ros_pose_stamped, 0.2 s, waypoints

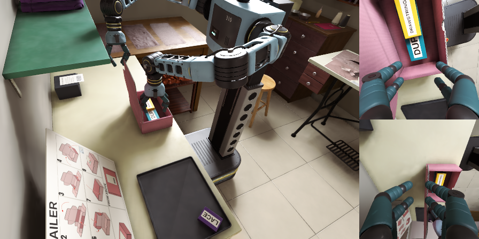R 559 -141 1034, 7 26 -96, -100 3 -7, 23, tips 19 -20 131, 19 19 131, -19 20 131, -19 -20 131. L 466 82 915, 0 0 -100, -96 27 -1, 64, tips 19 40 131, 19 -41 131, -19 -41 131, -19 40 131. Base. Camera 690 719 1517, -35 -62 -71, -90 42 7
right_pose: {position: {x: 0.5592, y: -0.1411, z: 1.0343}, orientation: {x: -0.693, y: 0.708, z: 0.068, w: 0.118}}
right_gripper: {position: 0.0232}
right_thumb: {thumb_x: 0.0186, thumb_y: -0.0200, thumb_z: 0.1308}
right_index: {index_x: 0.0186, index_y: 0.0194, index_z: 0.1307}
right_middle: {middle_x: -0.0186, middle_y: 0.0199, middle_z: 0.1311}
right_ring: {ring_x: -0.0186, ring_y: -0.0197, ring_z: 0.1311}
left_pose: {position: {x: 0.4664, y: 0.0817, z: 0.9154}, orientation: {x: -0.606, y: 0.796, z: -0.003, w: 0.001}}
left_gripper: {position: 0.0644}
left_thumb: {thumb_x: 0.0186, thumb_y: 0.0400, thumb_z: 0.1312}
left_index: {index_x: 0.0186, index_y: -0.0406, index_z: 0.1309}
left_middle: {middle_x: -0.0186, middle_y: -0.0407, middle_z: 0.1310}
left_ring: {ring_x: -0.0186, ring_y: 0.0405, ring_z: 0.1314}
base: {forward: 0.0000, left: 0.0000, turn_left: 0.000}

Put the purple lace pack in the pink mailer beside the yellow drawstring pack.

right_pose: {position: {x: 0.5591, y: -0.1412, z: 1.0344}, orientation: {x: -0.694, y: 0.708, z: 0.067, w: 0.117}}
right_gripper: {position: 0.0236}
right_thumb: {thumb_x: 0.0186, thumb_y: -0.0205, thumb_z: 0.1309}
right_index: {index_x: 0.0186, index_y: 0.0195, index_z: 0.1309}
right_middle: {middle_x: -0.0186, middle_y: 0.0197, middle_z: 0.1312}
right_ring: {ring_x: -0.0186, ring_y: -0.0201, ring_z: 0.1312}
left_pose: {position: {x: 0.4679, y: 0.1515, z: 0.9139}, orientation: {x: -0.452, y: 0.892, z: 0.002, w: 0.000}}
left_gripper: {position: 0.0646}
left_thumb: {thumb_x: 0.0186, thumb_y: 0.0402, thumb_z: 0.1312}
left_index: {index_x: 0.0186, index_y: -0.0407, index_z: 0.1316}
left_middle: {middle_x: -0.0186, middle_y: -0.0408, middle_z: 0.1317}
left_ring: {ring_x: -0.0186, ring_y: 0.0409, ring_z: 0.1314}
